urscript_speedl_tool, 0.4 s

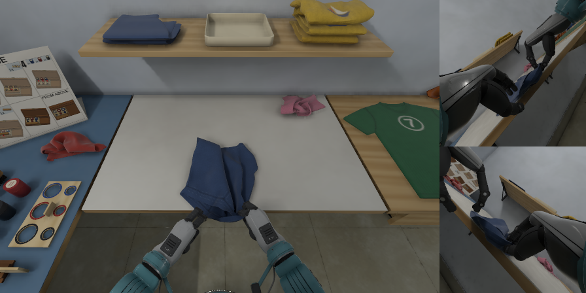R 68 574 235, -30 71 64, -30 -71 64, 0, tips 15 33 123, 22 47 125, 5 46 124. L -58 578 200, 34 75 57, -39 66 -64, 31, tips 15 -24 124, 21 -69 125, 4 -69 125. Base. Head 0 50. Camera 605, 0 76 65, 100 0 0

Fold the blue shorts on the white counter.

speedl(in_tool([0.000, 0.000, 0.000, 0.00, 0.00, 0.00]), a=5) # right
rq_move(255) # right
set_thumb([0.000, 0.000, 0.000]) # right
set_index([0.000, 0.000, 0.000]) # right
set_middle([0.000, 0.000, 0.000]) # right
speedl(in_tool([-0.042, -0.018, -0.038, -0.24, 0.16, 0.27]), a=5) # left
rq_move(173) # left
set_thumb([0.000, 0.000, 0.000]) # left
set_index([0.000, 0.000, 0.000]) # left
set_middle([0.000, 0.000, 0.000]) # left
set_base([0.000, 0.000, 0.000])
set_head([0.00, 0.00])
